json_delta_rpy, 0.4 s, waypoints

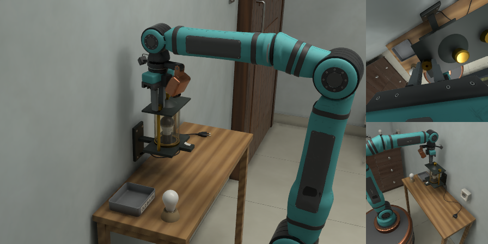R 518 -176 1034, 0 0 -100, -53 -85 0, 24. Camera 335 1326 1662, 6 -91 -41, -100 -7 1

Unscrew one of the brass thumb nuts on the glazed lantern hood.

{"arm": {"position": {"x": -1.2, "y": 0.7, "z": 4.2}, "rotation": {"roll": 0.0, "pitch": 0.0, "yaw": -29.4}, "grip": 0.36}}
